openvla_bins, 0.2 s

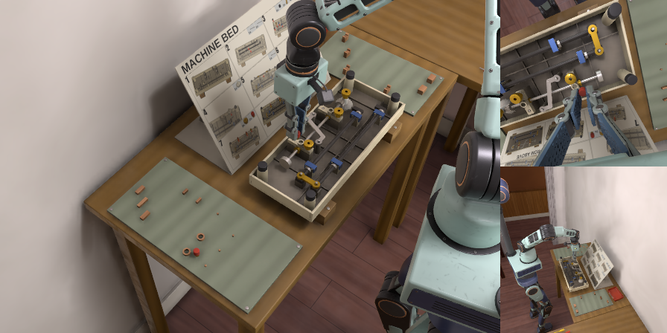R 99 -83 1265, 0 61 79, -68 58 -44, 11. Base. Camera 1093, -1 -61 -79

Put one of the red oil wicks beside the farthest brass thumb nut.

135 129 141 127 122 118 0 128 128 128
